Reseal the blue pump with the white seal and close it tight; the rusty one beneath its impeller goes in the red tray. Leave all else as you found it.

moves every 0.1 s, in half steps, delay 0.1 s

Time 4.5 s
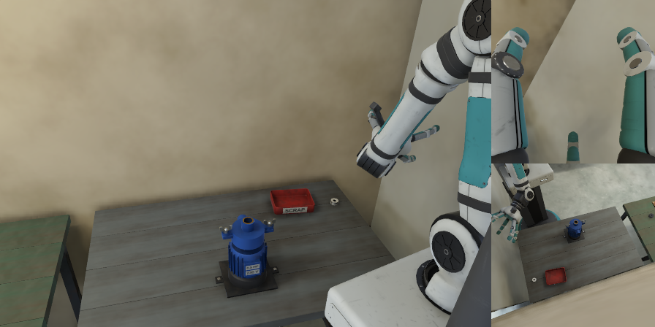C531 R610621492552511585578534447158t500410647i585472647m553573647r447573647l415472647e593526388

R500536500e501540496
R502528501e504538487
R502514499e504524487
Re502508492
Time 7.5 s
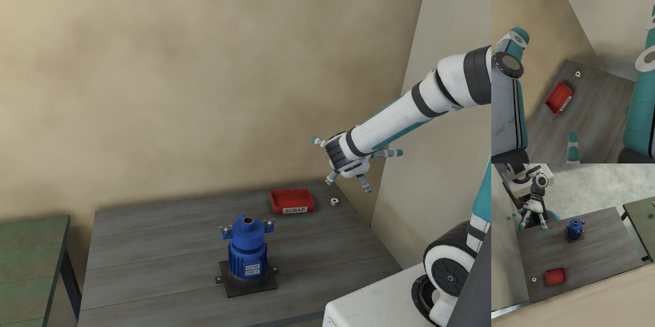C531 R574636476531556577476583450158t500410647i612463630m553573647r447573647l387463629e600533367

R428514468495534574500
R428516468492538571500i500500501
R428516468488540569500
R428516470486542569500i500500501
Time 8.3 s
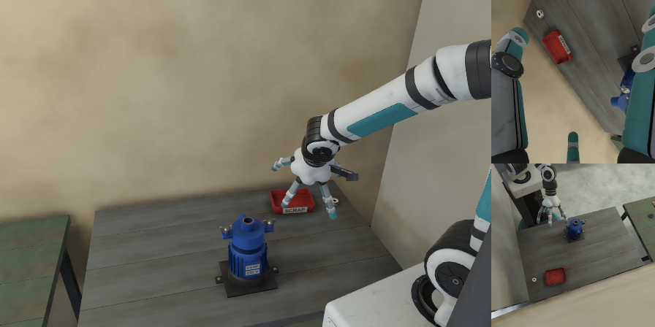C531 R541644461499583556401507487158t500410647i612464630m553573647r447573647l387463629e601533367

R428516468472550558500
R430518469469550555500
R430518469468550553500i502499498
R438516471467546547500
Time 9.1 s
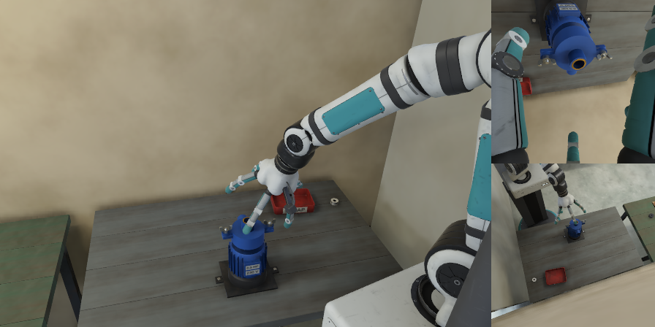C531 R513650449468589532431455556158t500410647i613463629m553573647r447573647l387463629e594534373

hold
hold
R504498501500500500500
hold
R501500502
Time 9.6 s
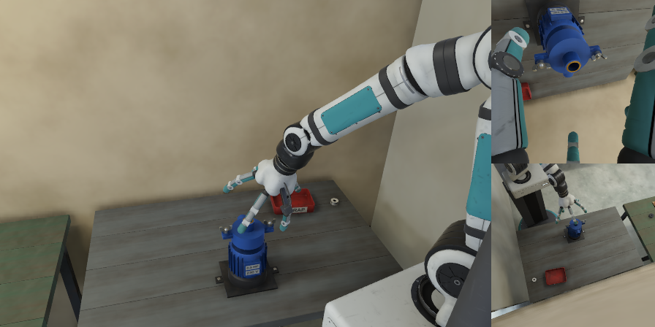C531 R512650449466589530434454559158t500410647i613463629m553573647r447573647l387463629e593534374

R497502510
R491504524499500498500
R480508546497500497500
R470514564495500496500
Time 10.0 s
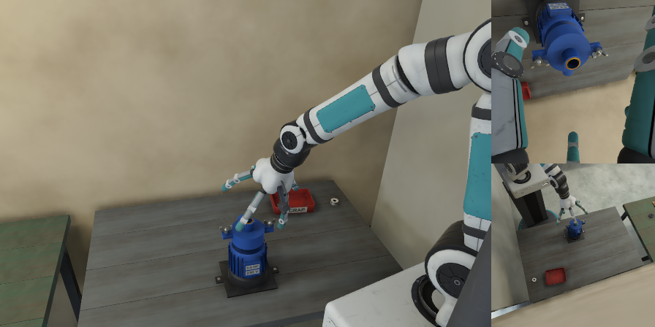C531 R510651452467590530433456559158t500410647i613463629m553573647r447573647l387463629e591534376

R464516579495500494500
R463518581497500495500
R470518566497500497500
R481520544499500498500
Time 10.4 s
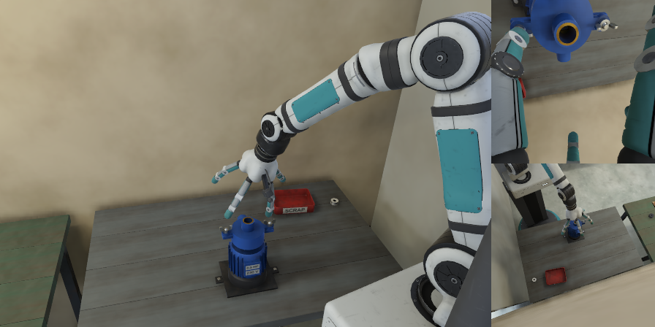C531 R502655468470592526431460561158t500410647i613463629m553573647r447573647l387463629e579538389

R493528523
R500536506
R502532501
R502522499
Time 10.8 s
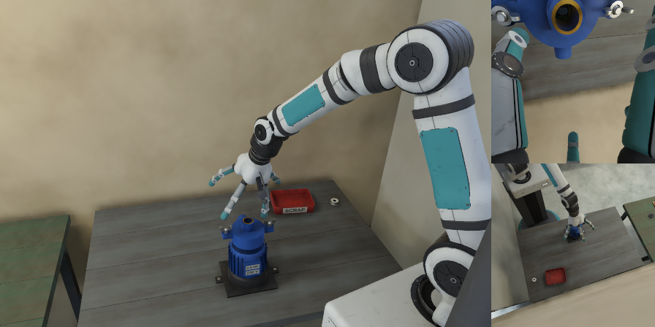C531 R500663473471592526431461561158t500410647i613463629m553573647r447573647l387463629e573543397

hold
hold
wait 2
R502500499
hold
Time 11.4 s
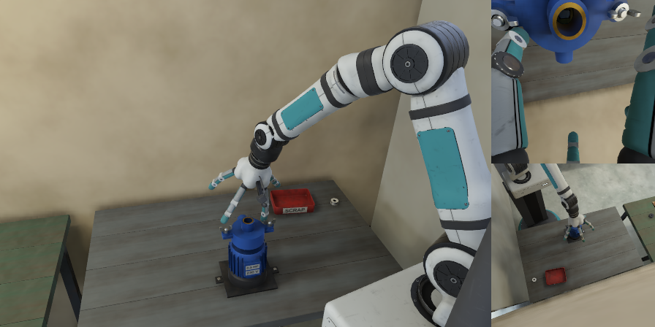C531 R500664473471592526431461561158t500410647i613463629m553573647r447573647l387463629e572543398

R504498493
R506496485
R508498481
R508498479
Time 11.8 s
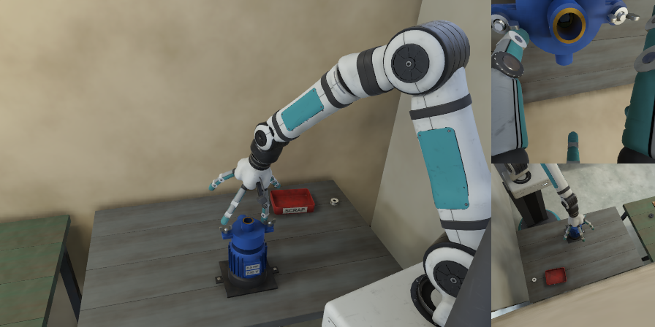C531 R500664472471592526431461561158t500411647i613463629m553573647r447573647l387463629e573542397

R509498478
R509498478t500497499
R510500480t500495498
R511500484t500494498
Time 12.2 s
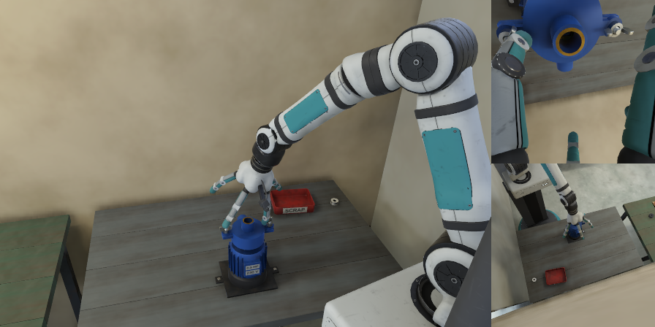C531 R501664468471592526431461561158t500414648i613463629m553573647r447573647l387463629e574541395

R510500488
Rt500494498
Rt500495498
R504498499t500495498
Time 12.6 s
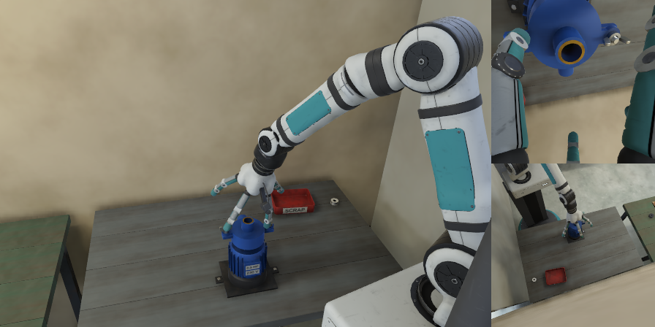C531 R502664466471592526431461561158t500411647i613463629m553573647r447573647l387463629e575541393

Rt500496498
hold
R506498500
R510498501
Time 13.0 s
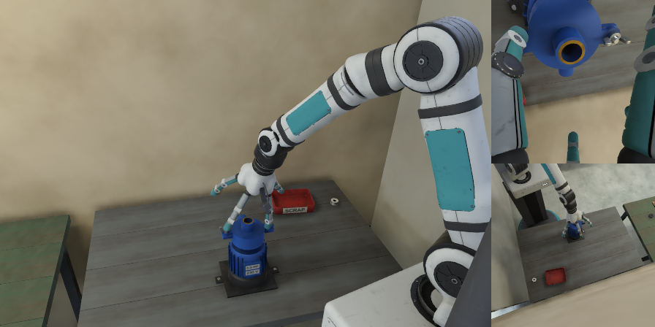C531 R502664466471592526431461561158t500409646i613463629m553573647r447573647l387463629e575541393

R515498505t500498499
R522498511t500499499
R526496516
R526496524t500500499
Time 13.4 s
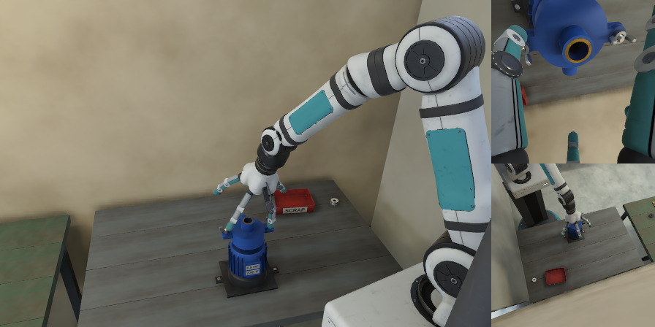C531 R505664467471592526432461561158t500408646i613463629m553573647r447573647l387463629e576540394

R520498531t500501500
R509498534
R496498528t500504502
R484496520t500505503
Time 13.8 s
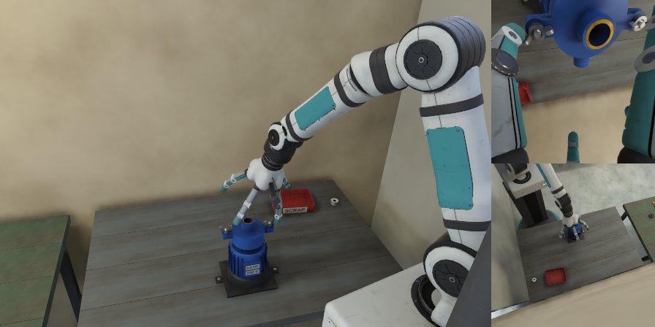C531 R508664472471592526431461562158t500406644i613463629m553573647r447573647l387463629e576541396

R477498508t500506503
R471498493t500506503
R472496483t500506503
R477498472
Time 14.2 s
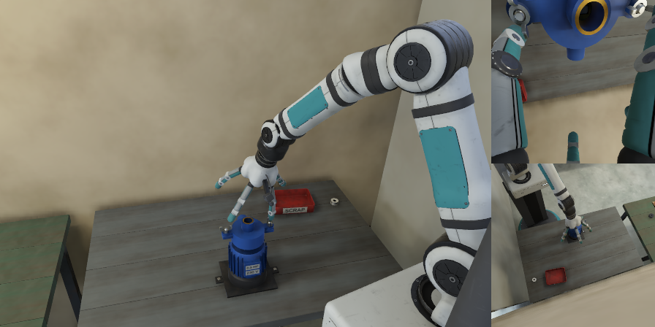C531 R503664474471592526431461561158t500409646i613463629m553573647r447573647l387463629e573543398

R487498467t500504501
R500498466
R512498472t500499499
R523500480t500496499
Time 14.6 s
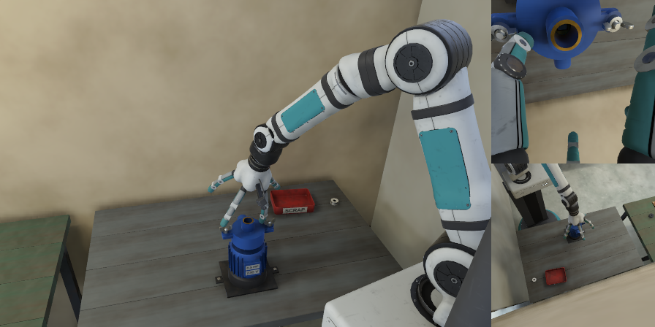C531 R500664469471592526431461561158t500416649i613463629m553573647r447573647l387463629e573542396

R530500490t500494498
R534500504t500492497
R534500519t500492497
R531500530t500491497
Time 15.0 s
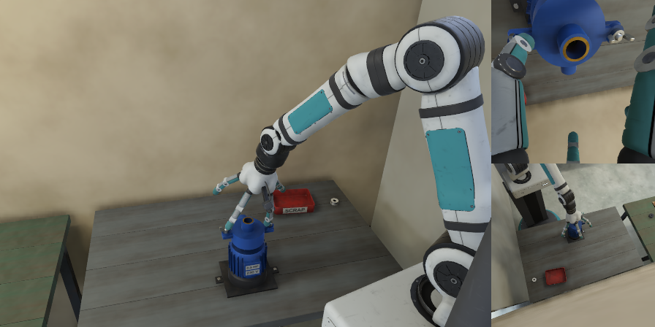C531 R504664467471592526432461562158t500416649i613463629m553573647r447573647l387463629e576540394

R523502534t500491497
R510504536
R493500529
R480498517t500503501
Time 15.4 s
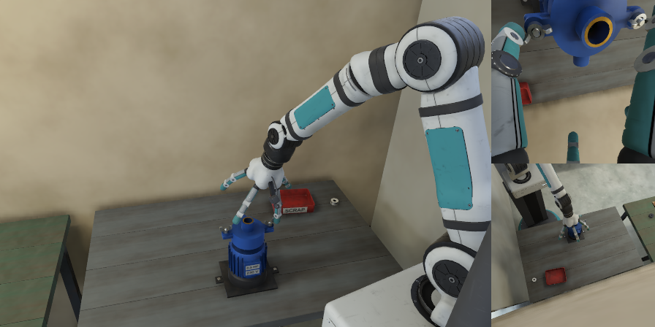C531 R508664473471592525432462562158t500404644i613463629m553573647r447573647l387463629e576541396

R472498502t500505502
R470498489t500506502
R473496477t500506503
R481498467t500506502
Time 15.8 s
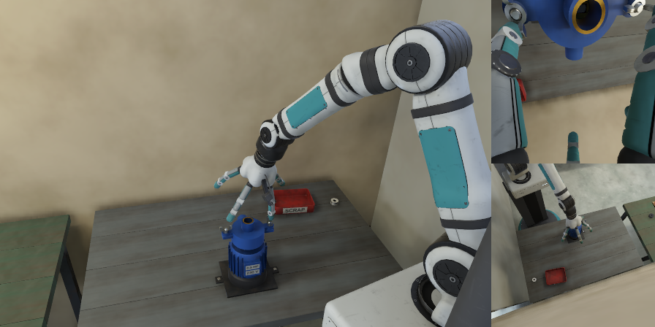C531 R503664475471592526431461561158t500405645i613463629m553573647r447573647l387463629e573543398

R490498464t500505502
R503498468t500501500
R516498474
R528500483t500496499
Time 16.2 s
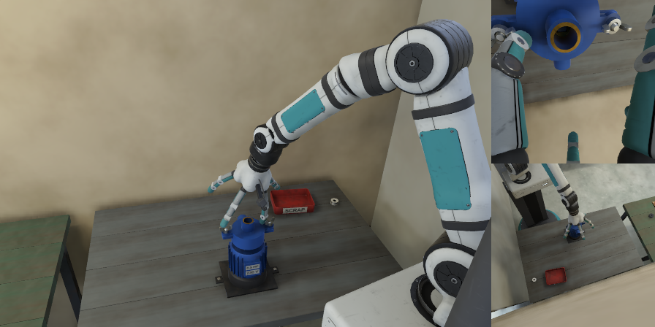C531 R500664469471592526431461560158t500414648i613463629m553573647r447573647l387463629e573542395

R532500497t500495498
R534500510t500494498
R533500522t500493498
R528500533t500494498
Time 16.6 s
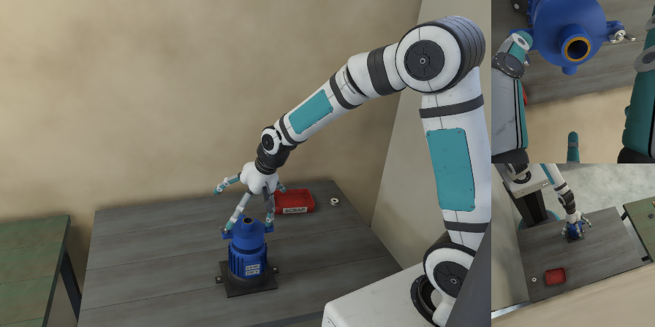C531 R504664467471592526432461562158t500413647i613463629m553573647r447573647l387463629e576540394

R514502538
R500500534t500501500
R487498523t500504501
R478496510t500505502
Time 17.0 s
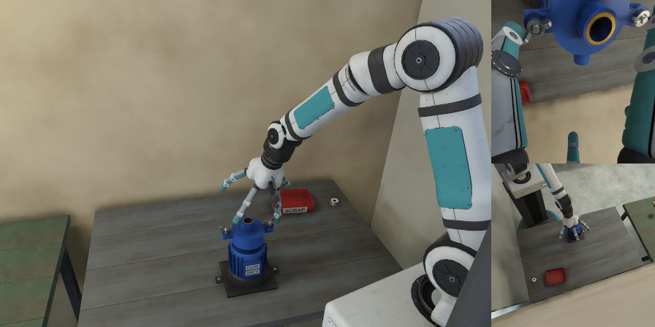C531 R508664474471592526431461562158t500404644i613463629m553573647r447573647l387463629e576541397

R473496498t500507503
R473496486t500507503
R476498476t500507503
R483498466
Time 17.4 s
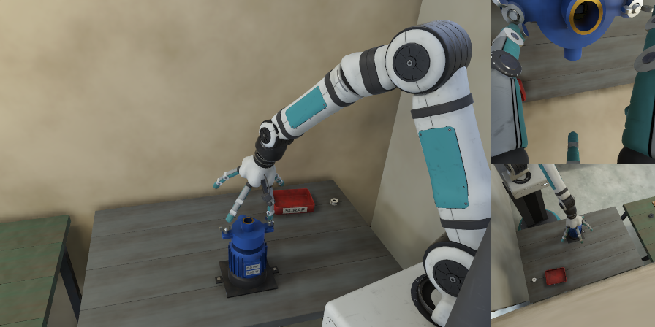C531 R502664474471592526431461561158t500408646i613463629m553573647r447573647l387463629e573543398

R496498463
R512498468t500499500
R521498477t500498499
R525500487t500498499
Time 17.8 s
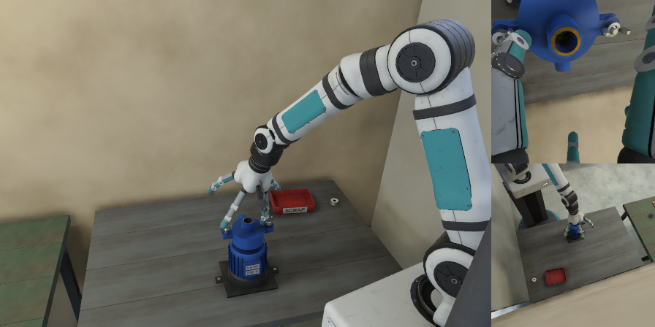C531 R500664468471592526431461561158t500413648i613463629m553573647r447573647l387463629e574541395

R527498493t500498499
R527498500
R525498506
R520498510
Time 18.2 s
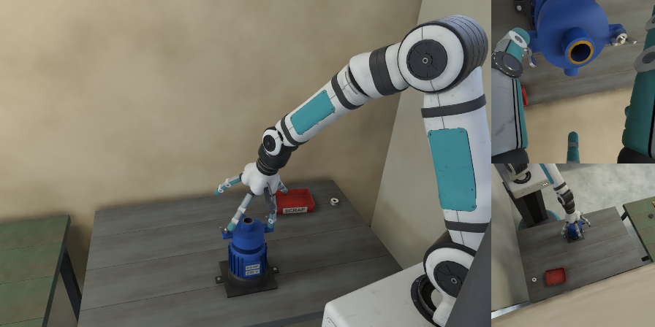C531 R505664466471592526431461561158t500410647i613463629m553573647r447573647l387463629e576540393

R515498513
R512498514
R509498513
R505498510
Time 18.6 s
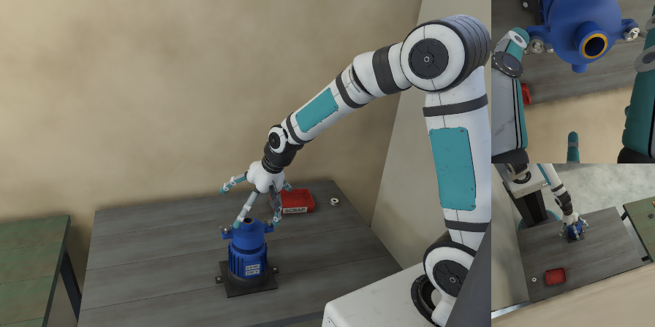C531 R508664469471592526431461561158t500410647i613463629m553573647r447573647l387463629e577540394

R503498505
hold
hold
hold
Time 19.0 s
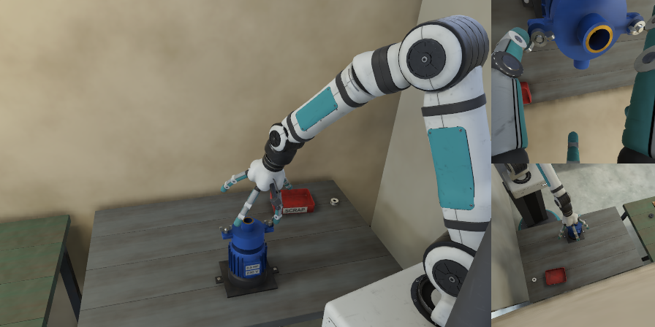C531 R509664470471592526431461561158t500410647i613463629m553573647r447573647l387463629e577540395

hold
R504498499
R506496500
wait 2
R502498499
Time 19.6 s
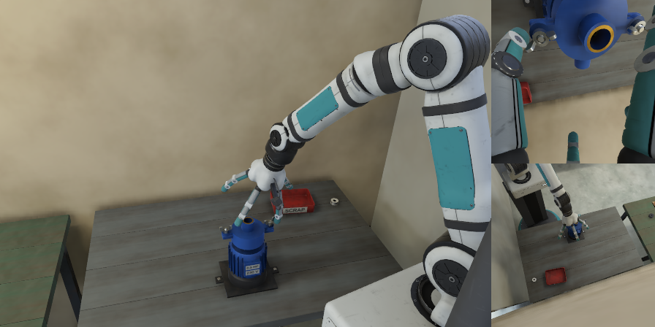C531 R509664470471592526431461561158t500410647i613463629m553573647r447573647l387463629e577540394

hold
R502494499
R503486497
R501474496
R501462496
R492460498
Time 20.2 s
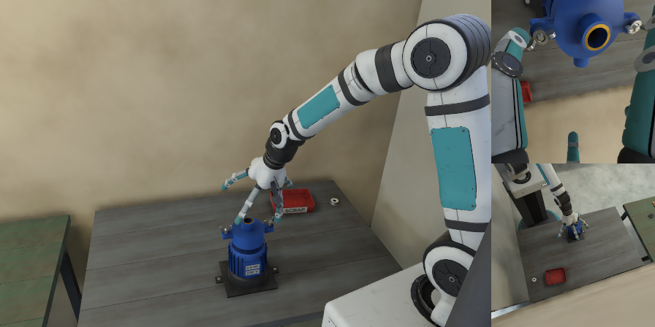C531 R509661470471592526431461561158t500410647i613463629m553573647r447573647l387463629e579539393

R474472496
R452488494
R429496492
R414496489
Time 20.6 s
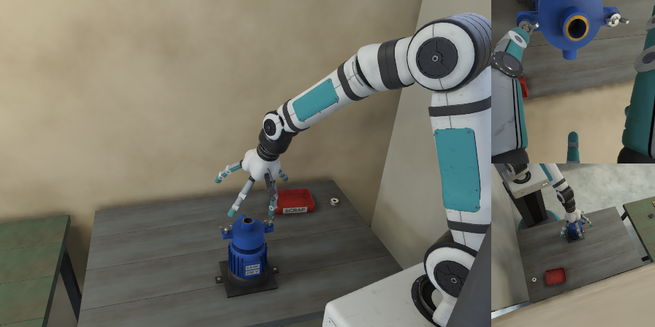C531 R503656469471592526431461561158t500410647i613463629m553573647r447573647l387463629e578539392

R406498487
R406498485
R414498487
R426500488
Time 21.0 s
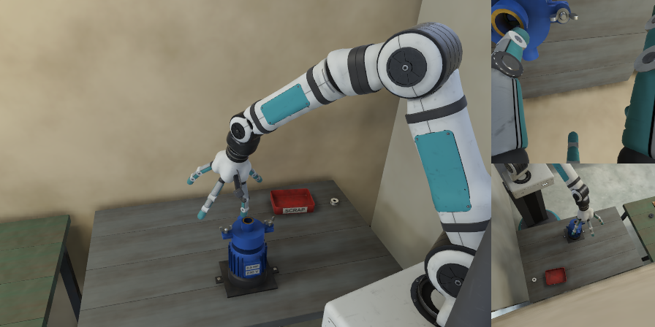C531 R483656467472592526431461561158t500410647i613463629m553573647r447573647l387463629e568544395

R446506492
R468514495
R488526498
R500532500
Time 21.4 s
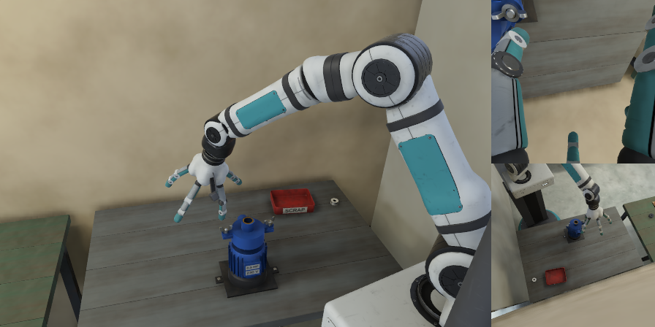C531 R471658465471592526431461561158t500410647i613463629m553573647r447573647l387463629e560548397

R502528499
R502518499
hold
hold
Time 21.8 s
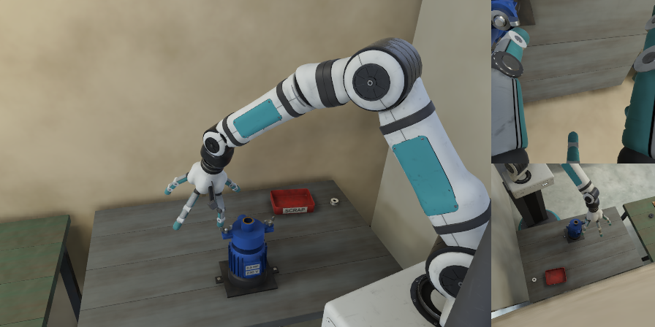C531 R470664465471592526431461561158t500410647i613463629m553573647r447573647l387463629e558550399

hold
R507498492
R507498483
R506496479
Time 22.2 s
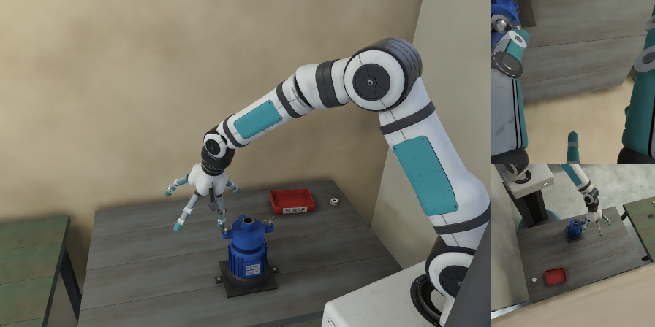C531 R471664464471592526431461561158t500411647i613463629m553573647r447573647l387463629e558550398

R507496477
R507498477t500497499
R509498478t500495499
R510500480t500494498
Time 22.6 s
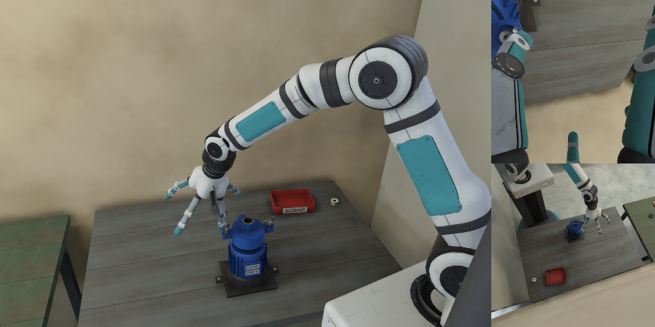C531 R471664460471592526431461561158t500414648i613463629m553573647r447573647l387463629e559548396

R513500485t500493498
Rt500494497
hold
Rt500496498
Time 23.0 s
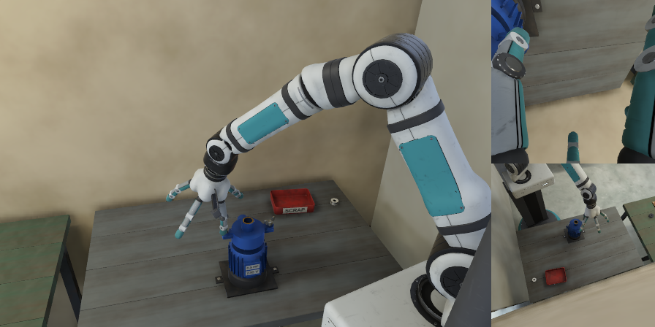C531 R472664458471592526431461561158t500410647i613463629m553573647r447573647l387463629e560547395

Rt500496498
hold
Rt500498499
R506496500
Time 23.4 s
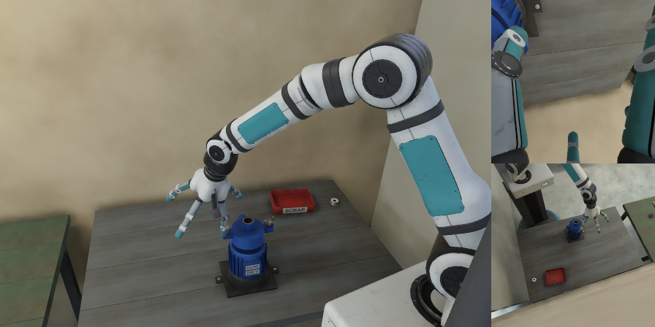C531 R472664458471592526431461561158t500408646i613463629m553573647r447573647l387463629e560547395

R512496502
R519496506
R524498511t500499500
R526498518
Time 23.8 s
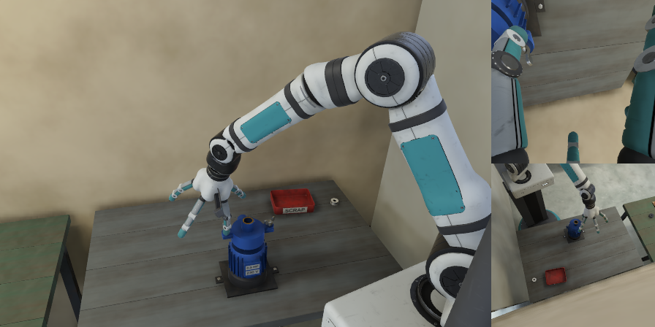C531 R475664459471592526432461561158t500408646i613463629m553573647r447573647l387463629e561547395

R524496526t500499500
R516496532t500501500
R504496535
R490498526t500504501
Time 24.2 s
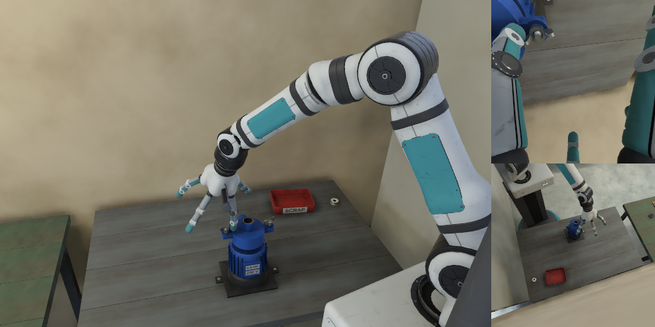C531 R478664464471592526431461562158t500406645i613463629m553573647r447573647l387463629e562547397

R479498515t500505502
R471496500t500506502
R470498487t500506503
R474498476t500506502
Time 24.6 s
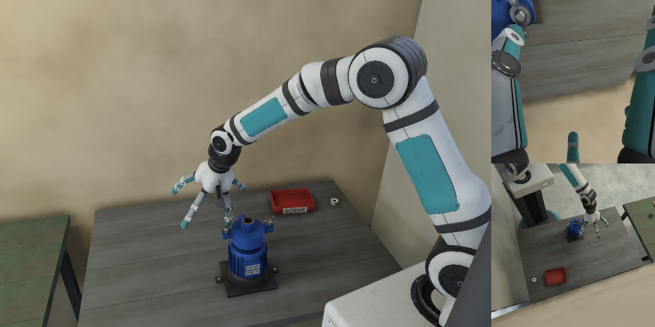C531 R474664467471592526431461561158t500408645i613463629m553573647r447573647l387463629e560549399

R481496467t500505502
R494496465
R508498467
R522498475t500497499
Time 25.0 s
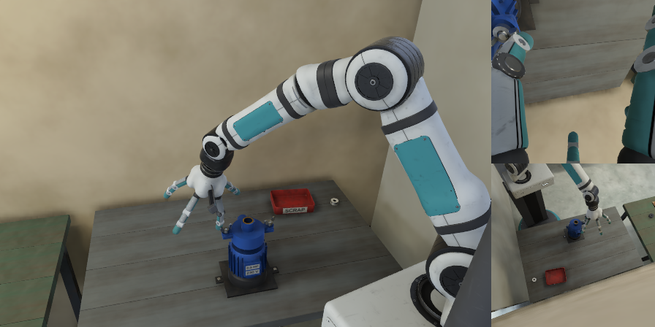C531 R470664461471592526431461561158t500416648i613463629m553573647r447573647l387463629e558549397

R531500488t500495499
R536500505t500493498
R537500517t500492497
R532500526t500492497
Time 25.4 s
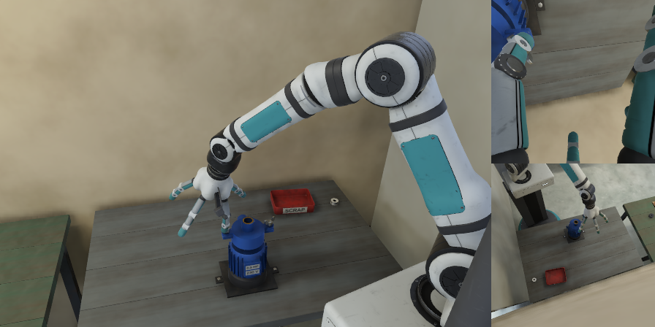C531 R475663460471592526432461562158t500416649i613463629m553573647r447573647l387463629e562546395

R523502534t500491496
R512504537t500492497
R493500531
R481498515t500502501
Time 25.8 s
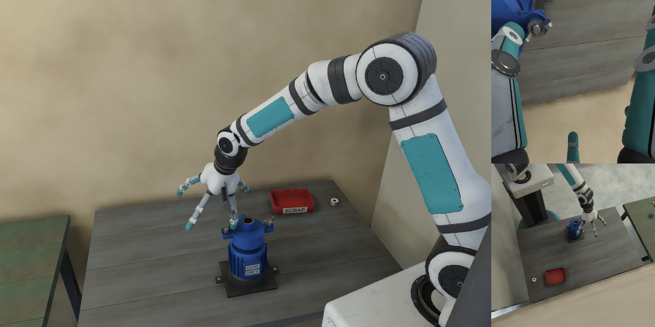C531 R478664466471592526432461562158t500404644i613463629m553573647r447573647l387463629e562547398

R471496500t500504502
R469496486t500506503
R472498475t500507503
R479498465t500506502
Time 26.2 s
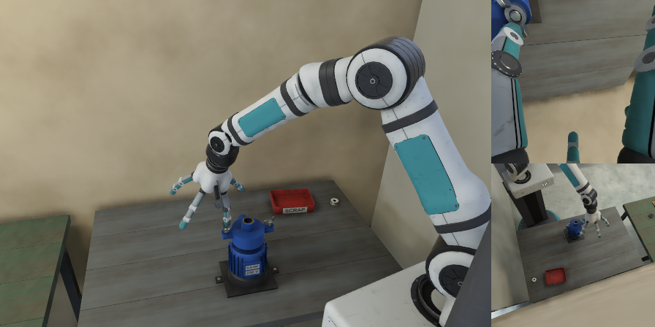C531 R472664466471592526430461560158t500408646i613463629m553573647r447573647l387463629e558550399

R491498460t500503501
R508498467t500501500
R522498475t500498499
R533500489t500496499
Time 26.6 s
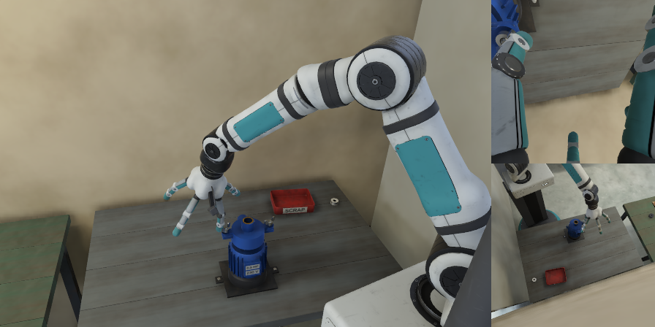C531 R471664459471592526431461560158t500415648i613463629m553573647r447573647l387463629e559548395

R537500503t500494498
R535500517t500493498
R533500529t500493497
R521502535t500494498
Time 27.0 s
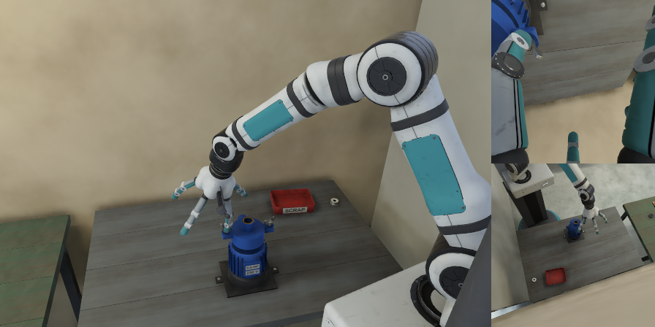C531 R476663460471592526432461562158t500411647i613463629m553573647r447573647l387463629e562546395

R506500535t500498499
R490498526
R481498515t500504501
R473496500t500505502
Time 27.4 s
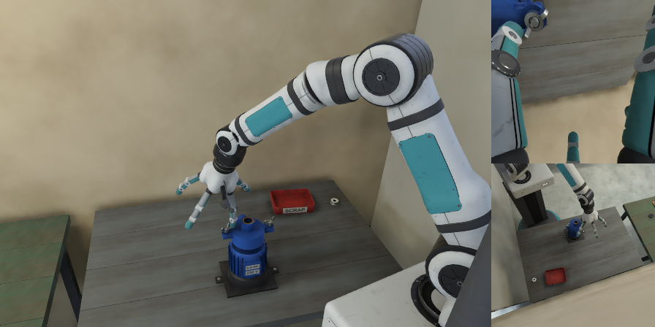C531 R477664467471592526431461562158t500404644i613463629m553573647r447573647l387463629e561548399

R470498487t500506503
R474498476t500506503
R479498465t500506502
R492498462t500503501
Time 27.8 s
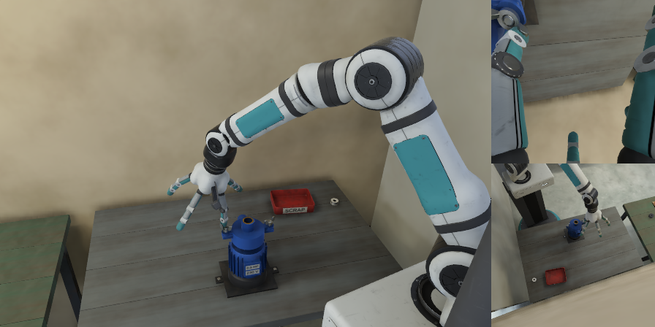C531 R470664464471592526430461560158t500412647i613463629m553573647r447573647l387463629e558549398

R508498465
R521496479t500498500
R531498493t500498499
R536498505t500498499
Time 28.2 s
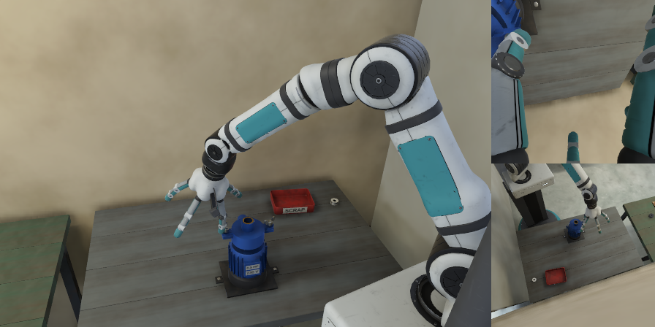C531 R472664459471592526431461561158t500411647i613463629m553573647r447573647l387463629e559548395

R535498515
R527498521
R518498524
R506498521
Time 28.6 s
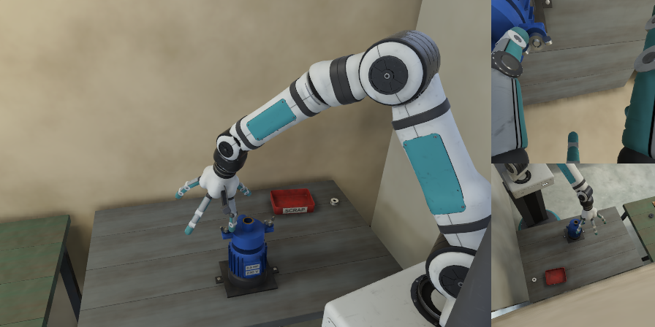C531 R478664462471592526431461561158t500410646i613463629m553573647r447573647l387463629e563546396

R497498518
R489498516
R484498512
R483498508
